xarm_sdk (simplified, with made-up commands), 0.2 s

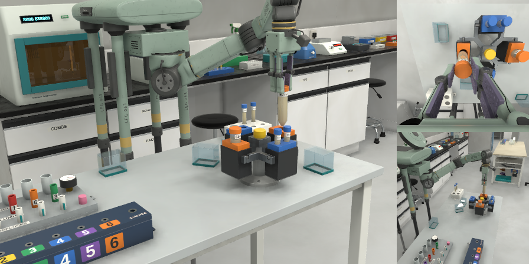R 776 40 1059, 0 0 -100, 0 -100 0, 30. Base. Camera 1645 -843 1302, -79 54 -29, 57 82 -4
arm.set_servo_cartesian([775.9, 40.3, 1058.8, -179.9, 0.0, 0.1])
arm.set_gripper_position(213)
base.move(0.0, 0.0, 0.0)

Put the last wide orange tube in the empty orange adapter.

arm.set_servo_cartesian([776.8, 39.8, 1053.8, -179.8, 0.0, 0.1])
arm.set_gripper_position(132)
